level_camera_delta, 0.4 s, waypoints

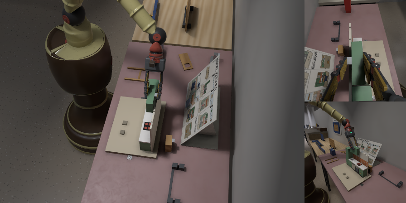R -27 1248 999, -10 81 -57, -99 0 17, 44. Base. Camera 1511, -2 79 61, 100 2 0

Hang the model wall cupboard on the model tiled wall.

R504506502500500500490 B501501500
